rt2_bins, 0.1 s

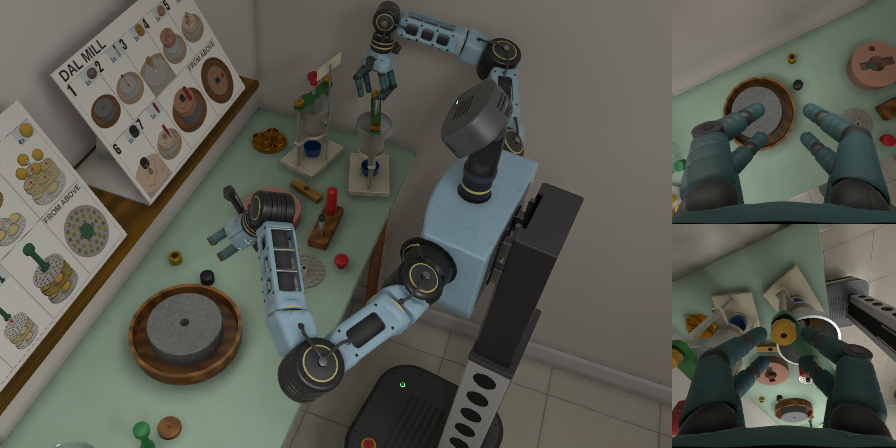R 473 -390 262, 1 16 -99, -98 18 2, 34, tips 19 -25 131, 19 25 131, -19 25 131, -19 -25 131. L 466 282 300, 55 -7 -83, -27 -96 -10, 39, tips 18 27 131, 19 -28 131, -19 -27 131, -19 27 131. Base. Camera -149 1011 1386, 31 -61 -73, -87 -49 4

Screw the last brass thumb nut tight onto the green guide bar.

0 125 126 128 128 128 172 176 128 128 128 128 128 128 128 128 128 128 128 128 128 128 128 128 128 128 165 128 128 128 128 128 128 128 128 128 128 128 128 128 128 128
